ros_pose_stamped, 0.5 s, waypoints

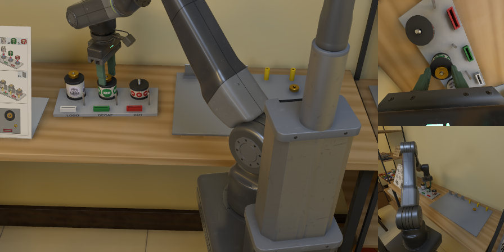R 568 335 79, 0 0 -100, -86 51 0, 45. Base. Camera -807 298 975, 77 -12 -62, -14 -99 1
pose: {position: {x: 0.5684, y: 0.3352, z: 0.0787}, orientation: {x: -0.495, y: 0.869, z: 0.000, w: 0.002}}
gripper: {position: 0.0455}
base: {forward: 0.0000, left: 0.0000, turn_left: 0.000}

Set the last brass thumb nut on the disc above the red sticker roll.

pose: {position: {x: 0.5637, y: 0.2726, z: 0.1079}, orientation: {x: -0.588, y: 0.809, z: 0.000, w: 0.001}}
base: {forward: 0.0000, left: -0.0002, turn_left: 0.000}
